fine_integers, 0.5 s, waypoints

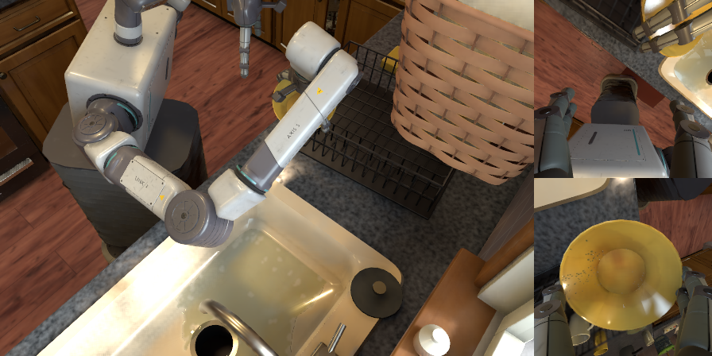R 553 -118 358, -2 39 -92, -67 68 30, 126, tips 0 -81 141, 12 80 143, -12 77 145. L 414 -38 430, 0 0 -100, 0 -100 0, 126, tips 0 75 145, 12 -74 147, -12 -74 147. Camera 551 -827 1050, -7 57 -82, 99 12 0
55274,-11821,35767,-10609,27672,5679,12610,0,-8132,14143,1151,8011,14261,-1151,7672,14499,41405,-3817,42983,-31382,-4,39,12610,0,7514,14545,1151,-7404,14655,-1151,-7405,14655

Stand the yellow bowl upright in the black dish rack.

63218,-2742,34113,-7604,29191,2791,12610,0,-6114,14867,1151,6415,14860,-1151,5978,14997,41324,-3710,43008,-31402,-6,19,12610,0,7514,14545,1152,-7404,14655,-1151,-7404,14655
